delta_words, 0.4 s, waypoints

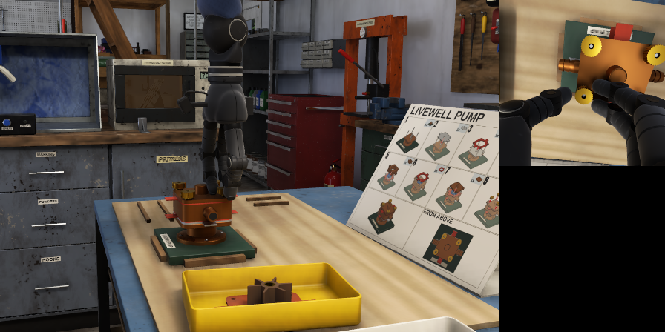R -40 197 1000, 0 100 0, -36 0 93, 27, tips 0 -25 176, 15 23 177, -15 25 178. Base. Camera 331, 0 16 99, 100 -1 0

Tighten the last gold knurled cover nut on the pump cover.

R left 1 away 1 ccw 45 open 1t500500500i500500500m500500500 B500500500
